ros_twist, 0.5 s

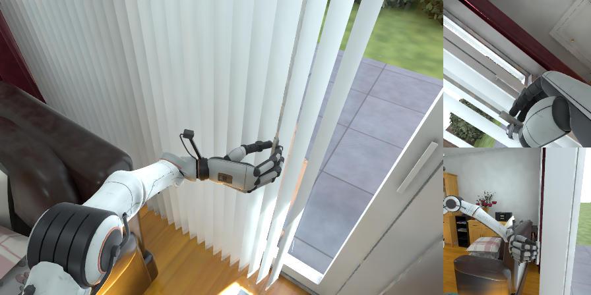R 600 643 1045, 86 51 0, 51 -86 0, 15, tips 21 49 176, 30 85 178, 6 85 178, -18 83 172, -40 82 155. Camera 338 74 1652, 14 69 -71, 98 -18 2

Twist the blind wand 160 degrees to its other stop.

twist: {linear: {x: 0.001, y: -0.002, z: 0.001}, angular: {x: 0.01, y: 0.00, z: 0.21}}
gripper: {position: 0.030}
thumb: {thumb_x: -0.001, thumb_y: -0.020, thumb_z: 0.001}
index: {index_x: 0.000, index_y: 0.012, index_z: 0.000}
middle: {middle_x: 0.000, middle_y: 0.014, middle_z: 0.001}
ring: {ring_x: 0.000, ring_y: 0.019, ring_z: 0.000}
little: {little_x: 0.000, little_y: 0.021, little_z: 0.000}
